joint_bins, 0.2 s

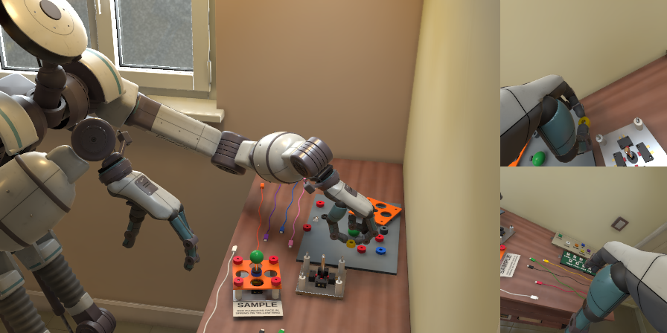R joints 83 66 -30 126 -112 98 -135, 618 -331 319, 0 0 -100, 100 0 0, 119, tips 21 -14 152, 30 130 154, 6 130 155. L joints 78 30 -43 91 28 -89 52, 880 178 100, 2 -6 -100, -96 -27 -1, 6, tips 24 -38 133, 27 -74 136, 9 -55 81. Torso joints 466. Base. Camera 1216 -1279 1059, -35 82 -45, 92 40 1

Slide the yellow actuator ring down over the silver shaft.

128 128 128 128 128 128 128 255 128 128 128 128 128 128 128 128 128 129 132 127 139 152 138 99 0 128 128 128 128 128 128 128 128 128 128 128 128 128
